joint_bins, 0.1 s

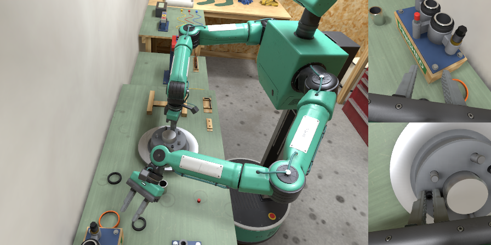R joints 85 7 -100 83 -95 78 -81, 572 75 108, 1 0 -100, 37 93 1, 11. L joints 68 52 -77 81 -153 73 85, 763 509 153, 54 54 -65, 71 -70 0, 41. Torso joints 721. Base. Camera 716 949 942, -16 -73 -67, -99 14 8

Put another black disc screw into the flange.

127 128 129 128 127 129 174 0 128 128 128 128 128 128 128 94 128 128 128 128
